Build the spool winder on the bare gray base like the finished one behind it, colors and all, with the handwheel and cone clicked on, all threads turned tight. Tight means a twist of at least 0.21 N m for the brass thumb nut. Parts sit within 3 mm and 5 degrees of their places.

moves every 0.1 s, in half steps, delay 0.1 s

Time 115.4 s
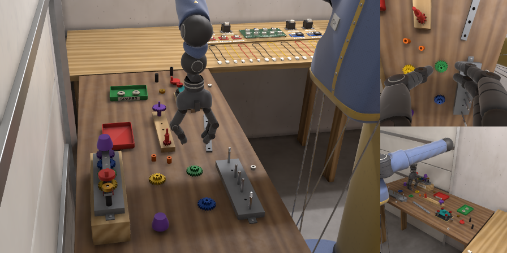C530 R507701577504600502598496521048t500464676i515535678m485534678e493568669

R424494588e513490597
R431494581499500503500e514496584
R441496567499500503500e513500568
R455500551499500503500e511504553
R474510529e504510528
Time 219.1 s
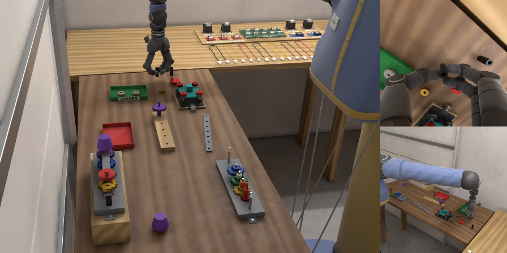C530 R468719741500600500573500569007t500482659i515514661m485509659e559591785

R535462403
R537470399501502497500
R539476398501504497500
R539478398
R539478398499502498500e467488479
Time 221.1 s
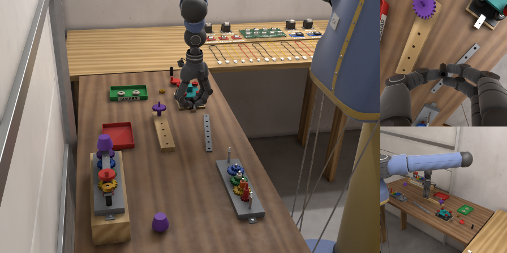C530 R508703631500600500579500561006t500482659i515514661m485509659e510579734

R539496398e456504407
R539496398500504500500e458506399
R538494397e462498394
R539494396498502501500e470468381
R540496397497502499500e478466383
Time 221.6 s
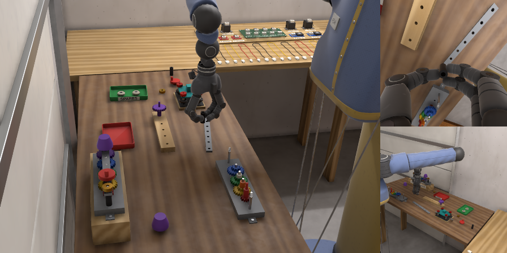C530 R519703604500600500581499559006t500482659i515514661m485509659e497579704

R539494398e483484394
R537494399500504500500
R537494399
R539496398497502499500
R539496396497502499500
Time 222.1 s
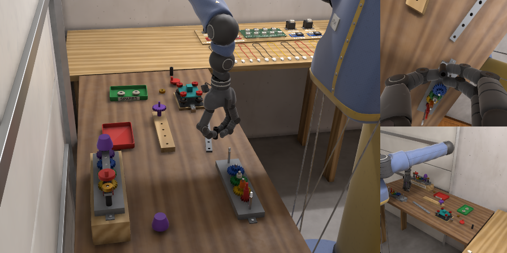C530 R529702576500600500582499557006t500482659i515514661m485509659e492574671

R539496396e502506396
R540496397500502500500e508502392
R540494397498504501500e513498399
R538496397498504501500e524472391
R538494397e530468389
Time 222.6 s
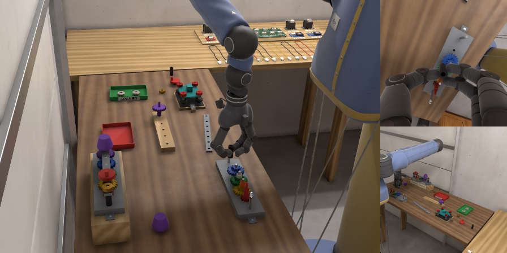C530 R539701548501600500584499555006t500482659i515514661m485509659e494575640

R539494398498502501500e528494400
R538496401e527506410
R536498405497502499500
R532502417500502500500
R525506436500502500500
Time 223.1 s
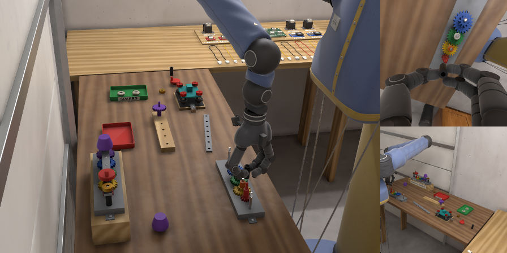C530 R549701521501600500585499553006t500482659i515514661m485509659e502572612

R517516460
R509522485
R503514498
hold
R501498502
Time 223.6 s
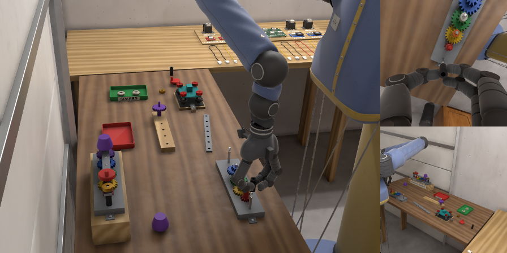C530 R552705514501600500585499553006t500482659i515514661m485509659e506576603

hold
hold
hold
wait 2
R501498502t500502499i500494497
R502500503
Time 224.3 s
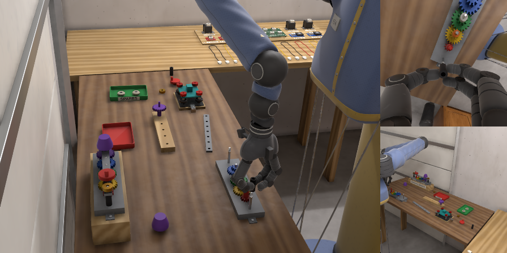C530 R552705514501600500585499553006t500482659i515514661m485509659e506576603

hold
hold
hold
R502498499503500501500
R502500499
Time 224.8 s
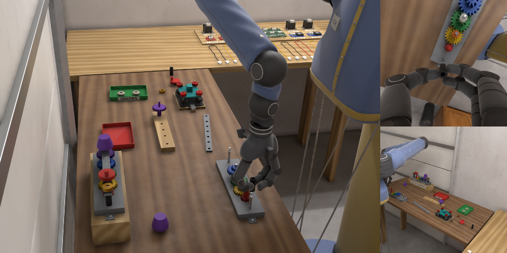C530 R552705515501600500585499553007t500482659i515513661m485509659e505576603

R502502499
R500504500
hold
R502502499
R502504499
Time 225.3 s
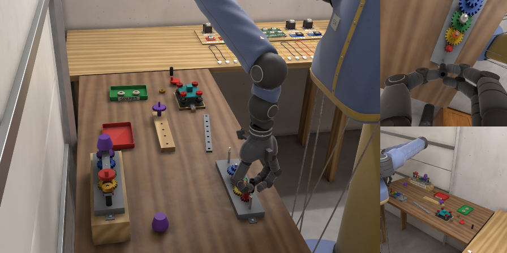C530 R551706514501600501585499553007t500482659i515513661m485509659e506577602

R503504501
R503504501
R503506501
hold
R502500499
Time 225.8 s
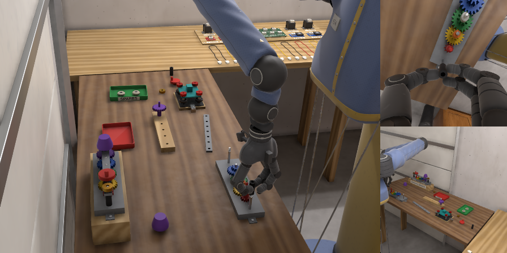C530 R551708515501600501585499553007t500482659i515513661m485509659e506578602

hold
hold
R503512501
R503526501
R503536501
R501538502
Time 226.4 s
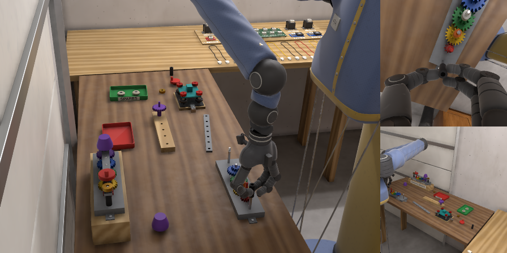C530 R552711514501600501585499553007t500482659i515513661m485509659e506580601

R503536501
R503532501e503520491
R503526501
R503516501
R503506501
